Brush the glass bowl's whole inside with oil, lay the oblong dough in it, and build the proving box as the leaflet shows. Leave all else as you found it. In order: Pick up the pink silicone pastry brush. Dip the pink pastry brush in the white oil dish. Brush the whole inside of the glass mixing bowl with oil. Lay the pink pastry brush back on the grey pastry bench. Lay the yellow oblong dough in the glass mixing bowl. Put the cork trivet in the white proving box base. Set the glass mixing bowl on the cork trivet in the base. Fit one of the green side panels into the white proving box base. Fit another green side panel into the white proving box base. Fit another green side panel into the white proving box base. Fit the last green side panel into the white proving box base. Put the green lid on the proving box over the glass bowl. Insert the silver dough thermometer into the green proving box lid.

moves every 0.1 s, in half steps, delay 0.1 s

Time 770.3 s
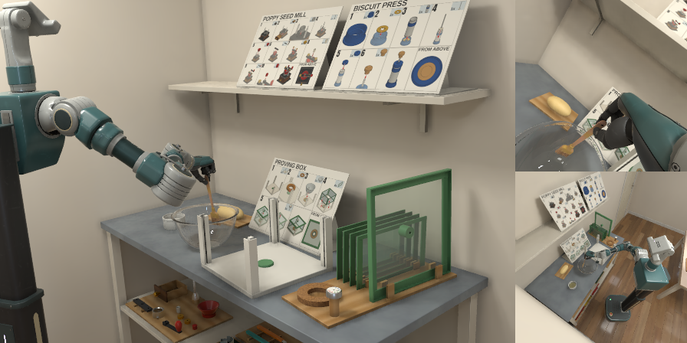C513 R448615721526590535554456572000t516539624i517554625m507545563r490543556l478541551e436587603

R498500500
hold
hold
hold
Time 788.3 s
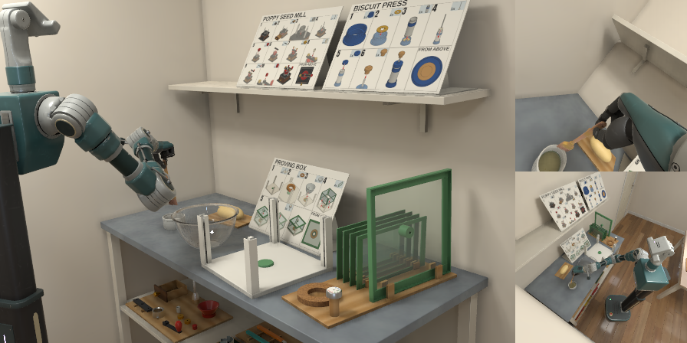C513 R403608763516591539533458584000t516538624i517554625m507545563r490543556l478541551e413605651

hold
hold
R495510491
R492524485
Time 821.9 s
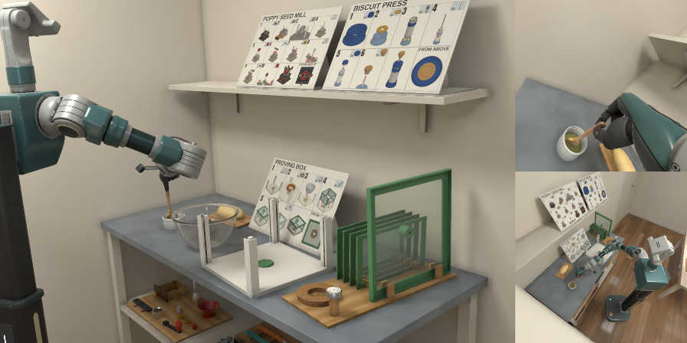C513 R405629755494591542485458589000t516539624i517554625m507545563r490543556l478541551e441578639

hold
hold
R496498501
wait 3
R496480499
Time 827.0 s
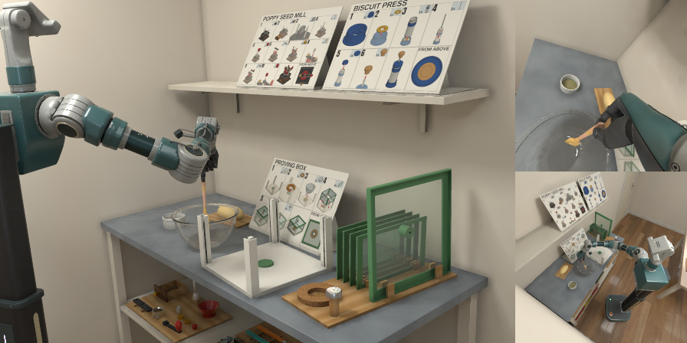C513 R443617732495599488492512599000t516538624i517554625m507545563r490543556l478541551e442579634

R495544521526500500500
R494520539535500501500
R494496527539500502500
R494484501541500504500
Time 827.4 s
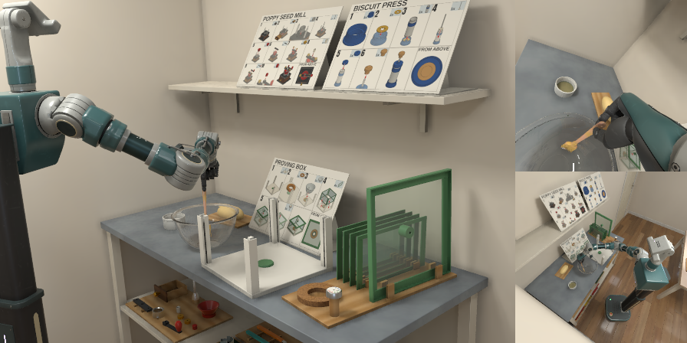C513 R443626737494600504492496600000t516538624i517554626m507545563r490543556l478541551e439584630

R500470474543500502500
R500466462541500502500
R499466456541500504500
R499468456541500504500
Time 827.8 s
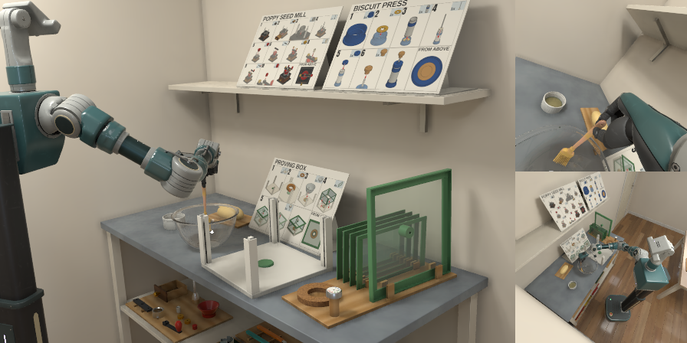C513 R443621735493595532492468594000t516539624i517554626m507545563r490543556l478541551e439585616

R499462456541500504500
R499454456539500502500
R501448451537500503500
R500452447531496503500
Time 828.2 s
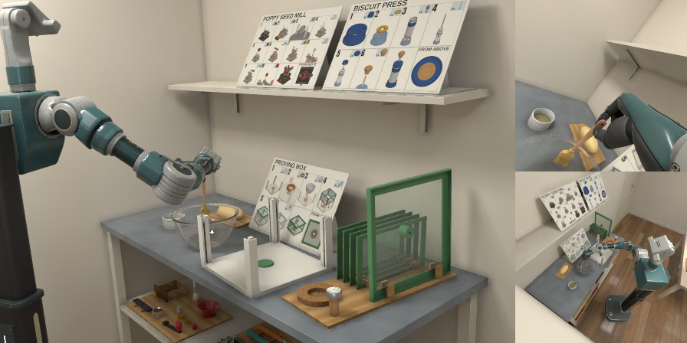C513 R443612727491582557493442581000t516539624i517554626m507545563r490543556l478541551e435586600

R498480448510490500500
R496512458488484498500
R492530489473484496500
R489536520465488495500
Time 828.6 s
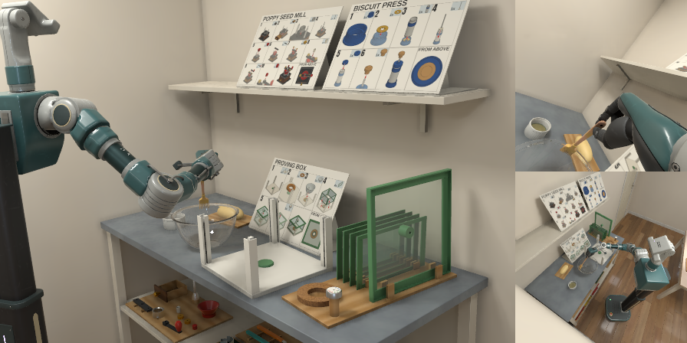C513 R443608717487576563488436576000t516539624i517554626m507545563r490543556l478541551e429590592

R487532536461490494500
R489528534460492492500
R491524524460494492500
R492520517462494492500i502487494
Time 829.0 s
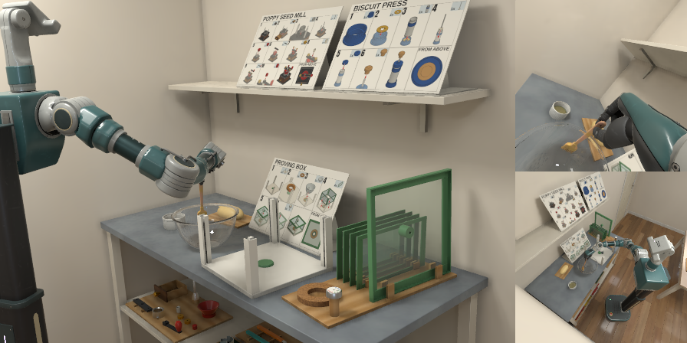C513 R442616722486591540480458589000t516539624i517554626m507545563r490543556l478541551e440579602

R494518513462496490500
R494518515462496490500
R496518515462496490500
R494520515462496490500
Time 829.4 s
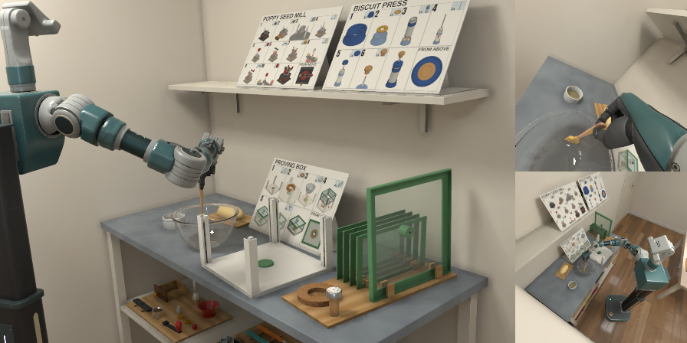C513 R442621724492599513475485596000t516538624i517553625m507545563r490543556l478541551e443577615

R494520515462496490500
R492520515464496489500
R491526520473496492500
R488534526481498495500
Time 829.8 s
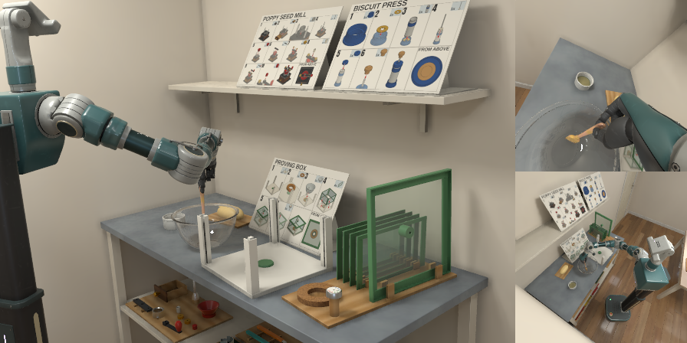C513 R442625726498599486473513595000t516538624i517553625m507545563r490543556l478541551e442578630

R484534541
R478530554500500500500
R474512556515500504500
R477492548527500506500
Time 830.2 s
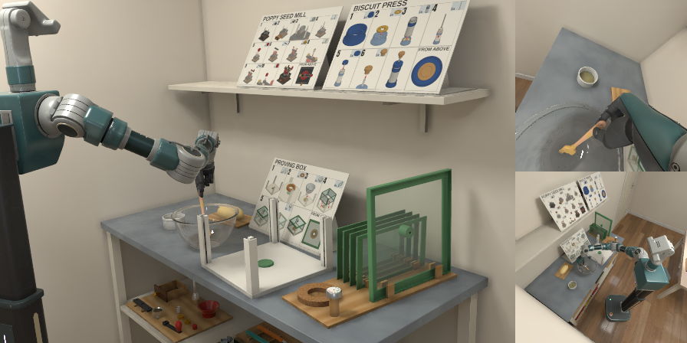C513 R439632734500597478472521594000t516538624i517554625m507545563r490543556l478541551e438581643

R487476518536500509500
R493468493540500510500
R500466474540500510500
R503466467540500510500
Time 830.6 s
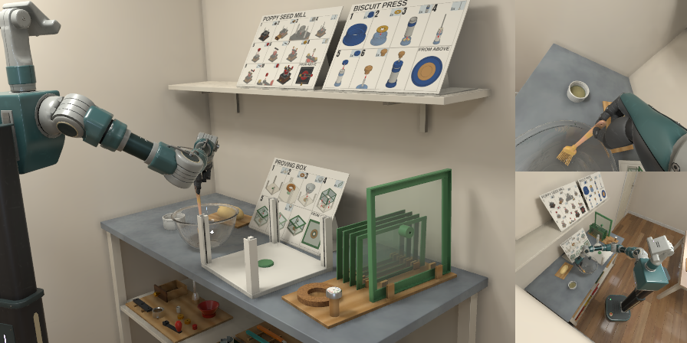C513 R436629741494600500471499596000t516539624i517554625m507545563r490543556l478541551e437584638

R505466463540500512500
R506466461540500512500
R506466459538500512500
R508464456538500512500
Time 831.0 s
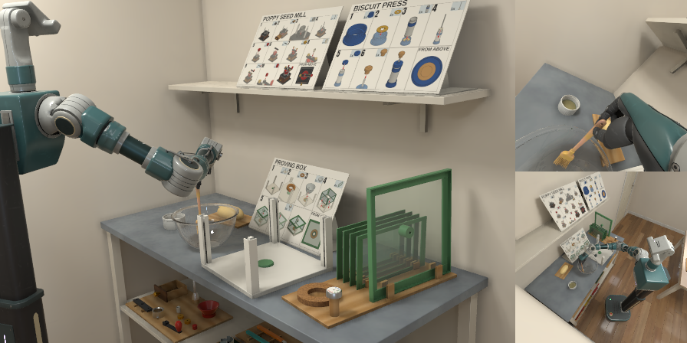C513 R437622735487595527472470591000t516539624i517554625m507545563r490543556l478541551e438586620

R507462454538500512500
R509458454538502510500
R508450456538500510500
R509446454536498511500
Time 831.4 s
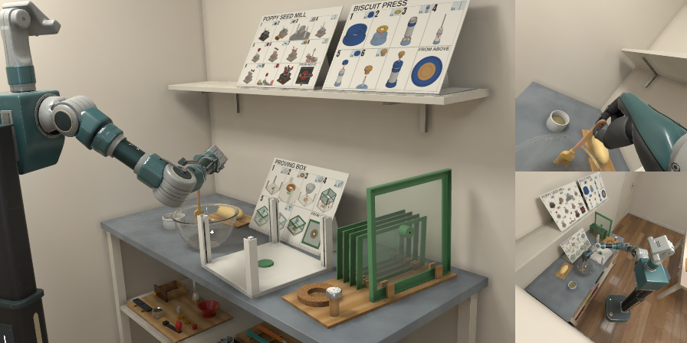C513 R439613727480583552476445580000t516539624i517554625m507545563r490543556l478541551e434589605

R512472446517492506500
R512504444496484499500
R502526475479484493500
R492532511470488488500
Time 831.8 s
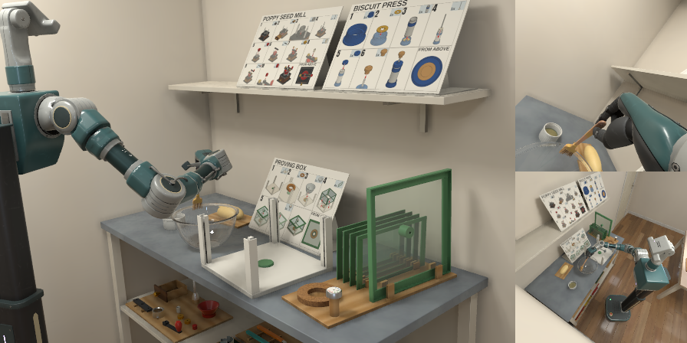C513 R441607717474575560474434571000t516539624i517554625m507545563r490543556l478541551e429593598

R484530529468490487500e548454537
R486524526470492488500
R489516518478494491500
R491510509487496494500
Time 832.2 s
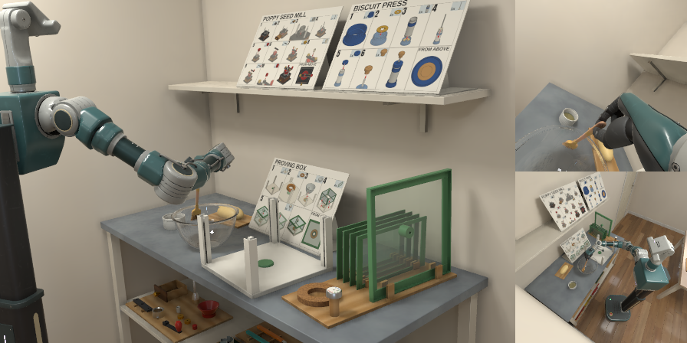C513 R440615720477588541464453581000t516538624i517554625m507545563r490543556l478541551e437585604

R494504503493498497500
hold
hold
R496500499
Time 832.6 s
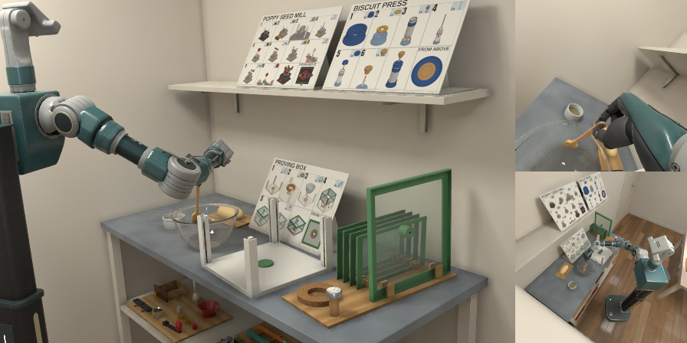C513 R440616721478591535461459583000t516538624i517554625m507545563r490543556l478541551e439583608

hold
hold
hold
hold
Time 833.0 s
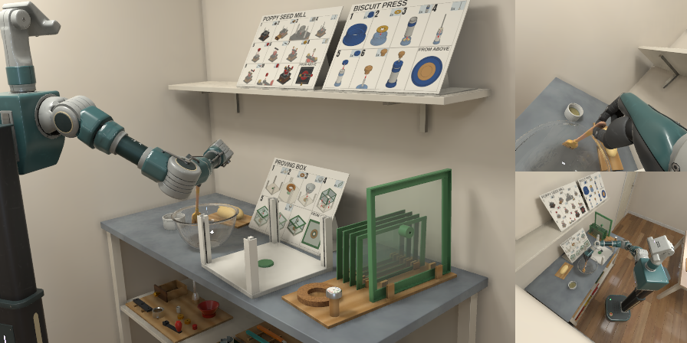C513 R440616721478591535461459583000t516538624i517554625m507545563r490543556l478541551e439583607

hold
R493502505495500497500
R490506512489498496500
R485508520482496491500
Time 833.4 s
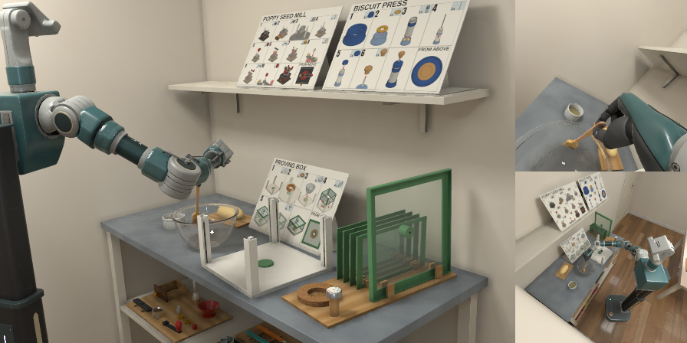C513 R439617721479592534461460583000t516538624i517554625m507545563r490543556l478541551e439583608

R484512527476496487500
R479514534471496484500
R477518538467494483500
R478518540465494481500
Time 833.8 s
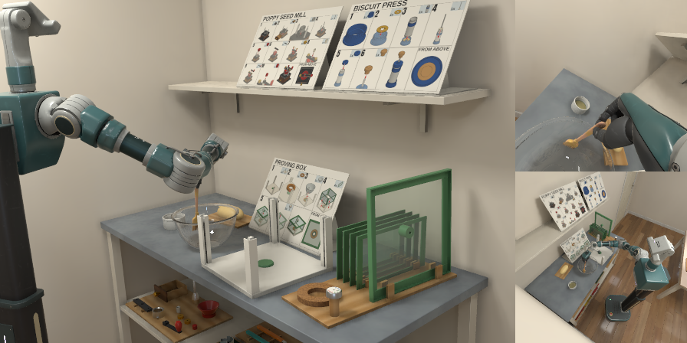C513 R437620726486597518456477587000t516538624i517554625m507545563r490543556l478541551e441581618

R477518538467494481500
R478522532478496485500
R481524523491496493500
R485514510511498504500
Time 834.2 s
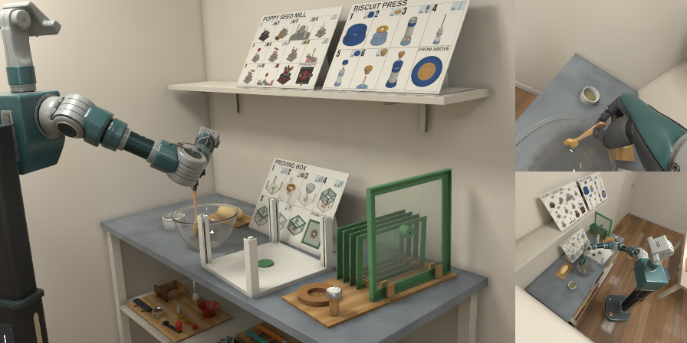C513 R434624733497600496452502587000t516538624i517554625m507545563r490543556l478541551e440581635

R488498502526500514500
R496484488535500517500
R501476480537500519500
R506472471537500519500
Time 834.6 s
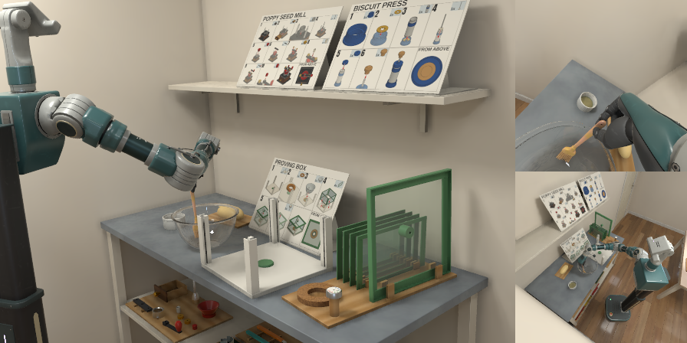C513 R431625735490599509451487586000t516538624i517554625m507545563r490543556l478541551e439585630

R509470464535500519500
R514468459535500519500t500510497
R516466459535500519500
R516458459535500519500
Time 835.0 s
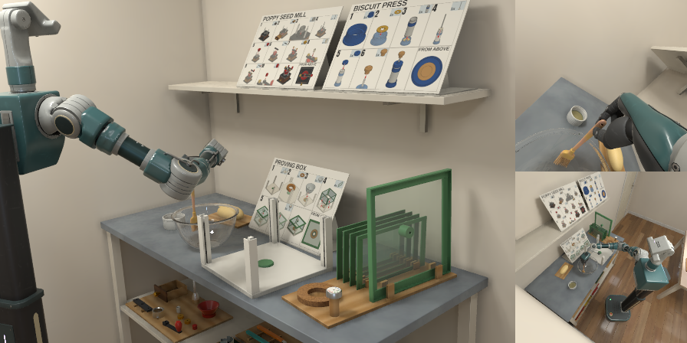C513 R433619729478591534454459579000t516538624i517554625m507545563r490543556l478541551e437587616

R514450457535500519500
R517450451533498517500
R522460446524494515500
R522488456505488503500
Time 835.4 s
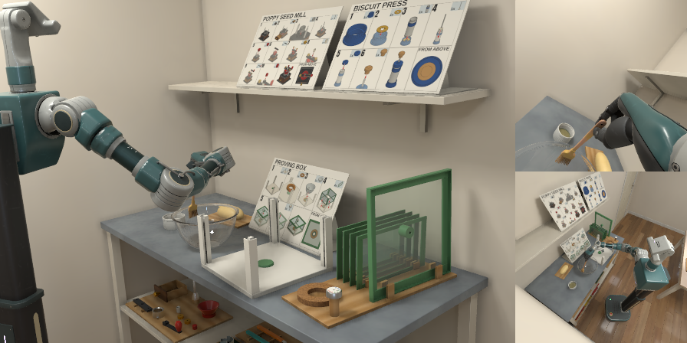C513 R437609721467577555461436566000t515538624i517554625m507545563r490543556l478541551e432592606

R512518472487484492500
R498532500473486484500
R485534520469488480500
R480530527466490477500t502510496i501488495
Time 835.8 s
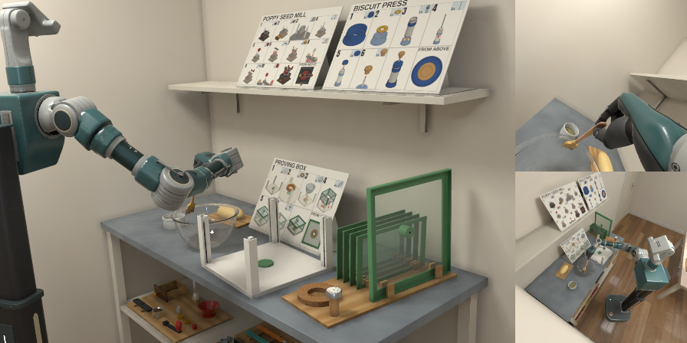C513 R440611715464580548453441566000t515538624i517554625m507545563r490543556l478541551e434589606

R482528525466492477500
R487522522468494476500
R491520520470496476500
R494518517470496474500
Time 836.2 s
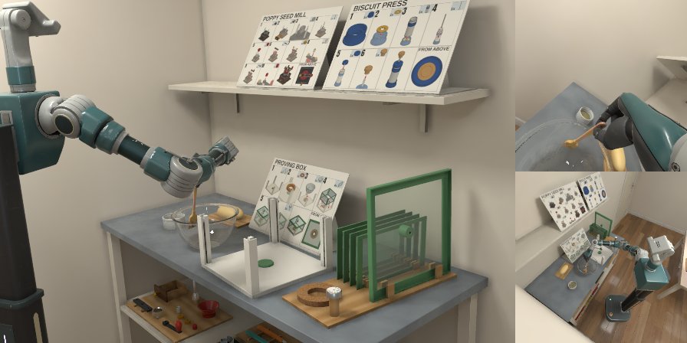C513 R438617720476594525442466574000t515538624i516553625m507545563r490543556l478541551e440584615

R494518517470498476500
R496510511481498485500
hold
R497498496500500498500
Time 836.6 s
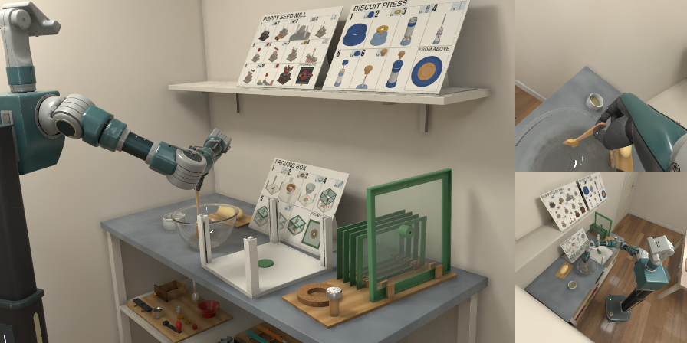C513 R438621723490599506437489577000t515538624i516553625m507545563r490543556l478541551e442581624

hold
hold
hold
R495508507488498490500
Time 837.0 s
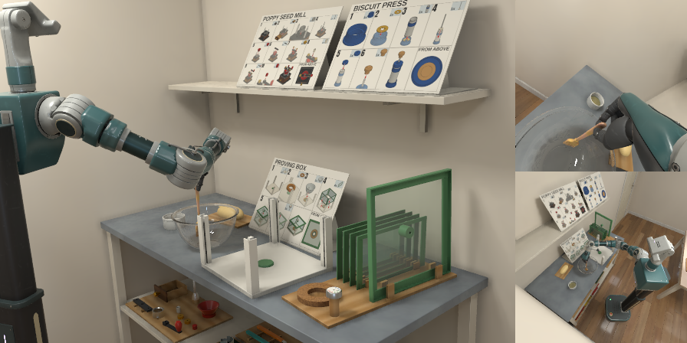C513 R438621722491599505437490577000t515538624i516553625m507545563r490543556l478541551e442581624

R494516515475496482500
R491520520470496476500
R491520520470498476500
R487528518477498481500
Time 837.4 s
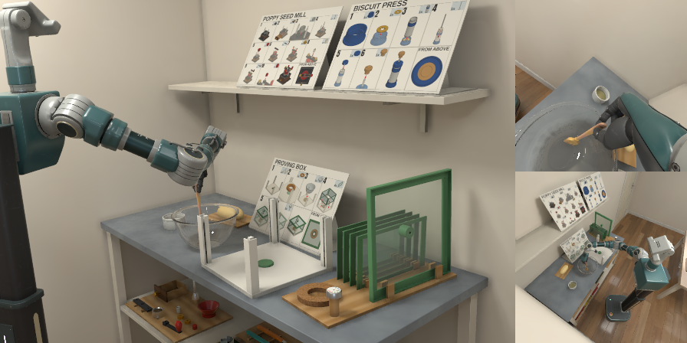C513 R438625724501600492435507576000t515538624i516553625m507545563r490543556l478541551e441580633

R479534521486498488500
R464534530
R451526538502500502500
R447508536514500510500
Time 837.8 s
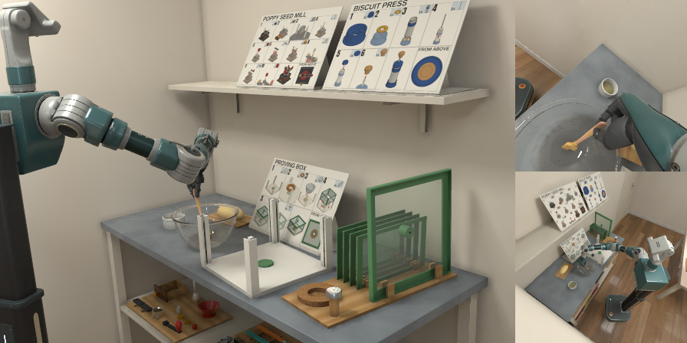C513 R434631729510597480436522573000t515538624i516553625m507545563r490543556l478541551e438581643

R453490523523500517500
R474474502530500522500e506510461
R494468485532500525500
R508466473532500527500
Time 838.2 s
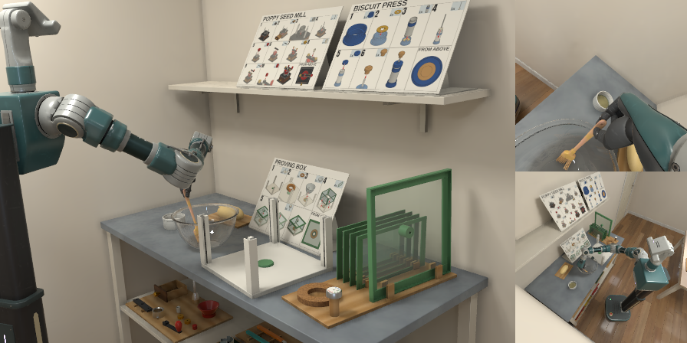C513 R425630735500600493434505575000t515538623i516554625m507545563r490543556l478541551e436585641

R511466468530500528500
R515464467530500526500
R517464465532500525500
R520466461532500525500
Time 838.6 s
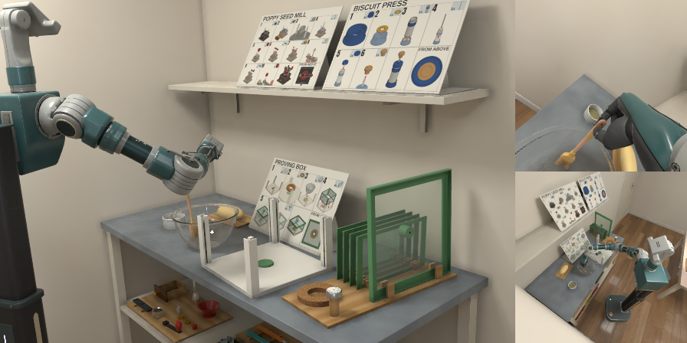C513 R427623730482597515436476573000t515538623i516554625m507545563r490543556l478541551e438586628

R522468460530500526500
R522464460530500526500
R522460460530500526500
R522450460530500526500
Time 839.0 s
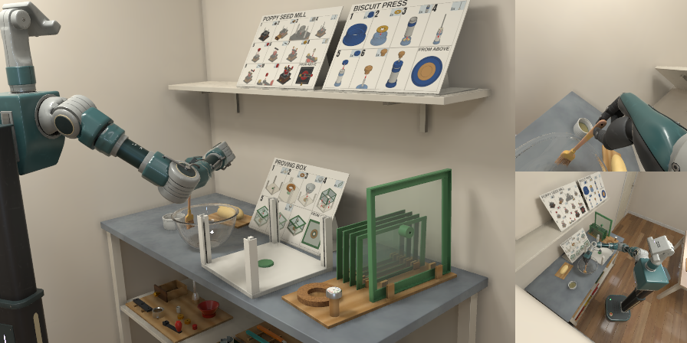C513 R431616723465586536442450565000t515538623i516554625m507545563r490543556l478541551e436589616

R524446460526496522500
R532472457512490510500
R534508460495484497500
R516528483481484485500
